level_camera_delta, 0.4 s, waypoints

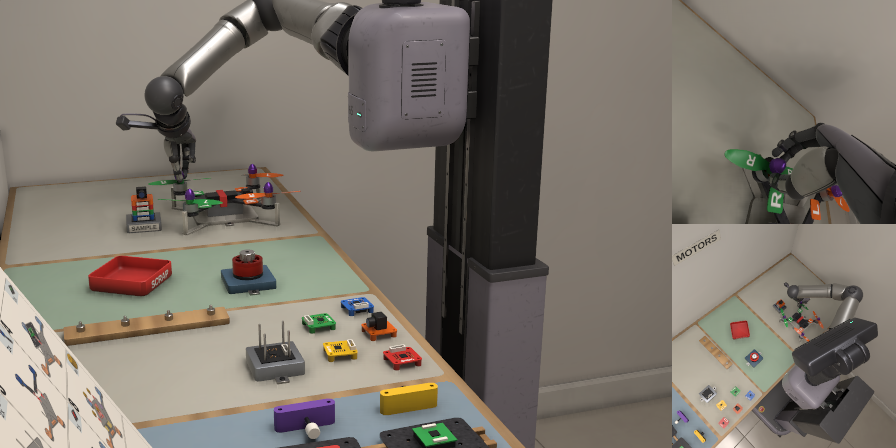R -316 450 1712, 0 100 0, 12 0 99, 16, tips 6 26 103, 21 54 105, 6 54 105, -9 35 48. Base. Camera 523, 0 31 95, 100 1 0

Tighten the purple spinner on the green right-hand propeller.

R501501498499437500502t501498500i500500500m500502500r500500500 B500500500
